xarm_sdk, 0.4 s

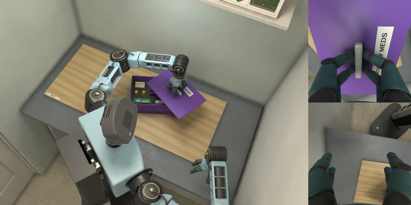R 382 -237 200, 0 0 -100, -69 72 0, 112, tips 19 -66 131, 19 66 131, -19 66 131, -19 -66 131. L 501 208 206, 1 0 -100, 99 13 1, 7, tips 19 10 129, 19 -14 130, -19 -14 130, -19 9 131. Base. Camera -90 -475 1555, 28 43 -86, 86 -50 3
right.set_servo_cartesian([382.1, -237.3, 199.5, 179.9, -0.1, -136.1])
right.set_gripper_position(850)
right.move_thumb(18.6, -65.9, 131.1)
right.move_index(18.6, 65.7, 131.2)
right.move_middle(-18.6, 65.7, 131.2)
right.move_ring(-18.6, -65.7, 131.2)
left.set_servo_cartesian([501.4, 207.7, 205.8, 179.6, 0.3, 97.4])
left.set_gripper_position(56)
left.move_thumb(18.6, 9.6, 129.3)
left.move_index(18.6, -13.9, 130.1)
left.move_middle(-18.6, -14.1, 130.1)
left.move_ring(-18.6, 9.4, 130.5)
base.move(0.0, 0.0, 0.0)

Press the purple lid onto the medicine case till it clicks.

right.set_servo_cartesian([381.9, -237.2, 199.7, 180.0, -0.2, -136.1])
left.set_servo_cartesian([444.0, 290.7, 180.3, 180.6, 0.0, 138.3])
left.set_gripper_position(0)
left.move_thumb(18.6, -10.6, 118.0)
left.move_index(18.6, 19.5, 108.6)
left.move_middle(-18.6, 19.3, 108.6)
left.move_ring(-18.6, -24.9, 106.9)
base.move(-0.1, 0.0, 0.0)
